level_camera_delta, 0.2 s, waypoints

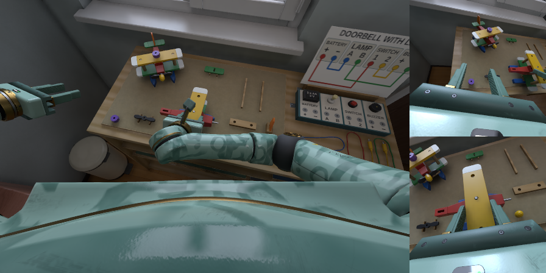R -45 492 293, 18 65 74, 97 -1 -23, 55. L -397 378 315, 34 57 75, 91 -1 -41, 50. Base. Camera 1419, 0 91 41, 100 0 0

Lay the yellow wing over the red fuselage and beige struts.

R500502500500500500490 L500500500 B500500500
